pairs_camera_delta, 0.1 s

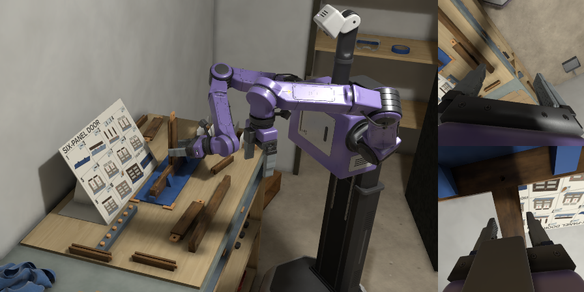R -166 8 1894, -93 7 36, -29 47 -84, 60. L 111 48 1407, -3 87 49, 45 45 -77, 94. Base. Camera 1924, 3 -87 -49

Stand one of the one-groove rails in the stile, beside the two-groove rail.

R: position x=+27 y=-3 z=-11 rotation rx=-0.2 ry=+0.0 rz=+0.0 | L: position x=+0 y=+0 z=+0 | base forward=+0 left=+0 turn_left=+0.0
